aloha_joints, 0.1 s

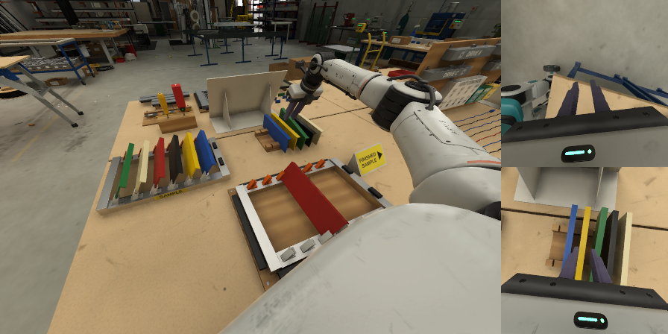R joints 92 57 -86 42 -90 68 -2, 632 -604 133, 44 -6 -90, -23 -97 -5, 29. L joints 118 72 -105 113 102 -97 -36, 390 350 168, 0 0 -100, 97 22 0, 29. Torso joints 363. Base. Head -34 43. Camera 138 -47 488, 60 -41 -68, -57 -82 0
[2.055, 1.259, -1.837, 1.978, 1.784, -1.692, -0.633, 0.23, 1.597, 0.995, -1.500, 0.732, -1.572, 1.191, -0.027, 0.23, 0.363, 0.000, 0.000, 0.000, -0.601, 0.750]

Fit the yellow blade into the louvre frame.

[2.055, 1.260, -1.838, 1.978, 1.784, -1.691, -0.634, 0.23, 1.551, 0.944, -1.487, 0.666, -1.570, 1.088, -0.041, 0.23, 0.363, 0.000, 0.000, 0.000, -0.599, 0.750]
